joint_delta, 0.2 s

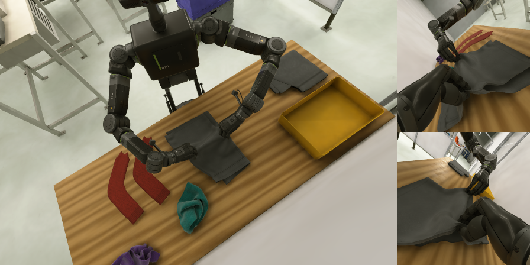R joints 69 25 -61 67 112 -78 -73, 514 -43 894, -7 26 -96, -25 93 27, 1, tips 16 29 123, 22 45 124, 3 45 125, -13 47 122, -28 48 109. L joints 70 57 -74 102 110 -47 -45, 464 146 894, 6 -23 -97, -25 94 -24, 0, tips 14 -34 124, 24 -47 125, 4 -48 125, -13 -47 122, -28 -49 109. Torso joints 269. Base. Camera 839 32 1786, -42 -1 -91, 27 95 -14

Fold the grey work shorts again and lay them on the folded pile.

R498499480497501515493499t501515496i498492496m501496498r500500500l500500500 L491499493496490506493500t503478492i496511495m501505497r500500500l500500500 B500500500
